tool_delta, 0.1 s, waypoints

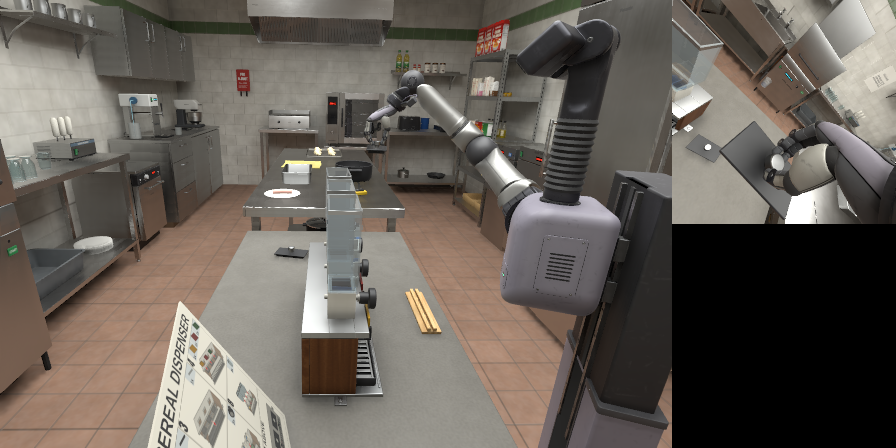R 131 140 1198, 0 100 0, -99 0 12, 16, tips 13 23 104, 20 52 105, 5 51 105, -8 36 47. Base. Camera 563, 1 33 94, 100 -2 0

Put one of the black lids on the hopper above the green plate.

R588530478500501503486t501512497i499494498m500493498r500499501 B500500500
